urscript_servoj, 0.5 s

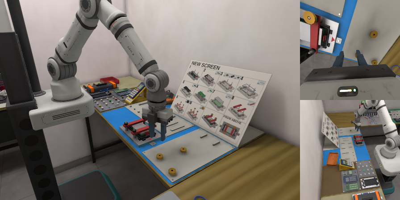R joints 67 44 97 0 39 89, 282 -522 893, 0 0 -100, 41 -91 0, 39. Torso joints 543. Base. Camera -90 -1068 1305, 49 79 -37, 84 -54 -3
servoj([1.1683, 0.7594, 1.6921, -0.0008, 0.6890, 1.5531])
rq_move(165)
set_torso([0.543])
set_base([0.000, 0.000, 0.0000])

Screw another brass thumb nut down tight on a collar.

servoj([1.2310, 0.8576, 1.5537, 0.0040, 0.7332, 1.2283])
set_base([0.000, 0.000, 0.0002])
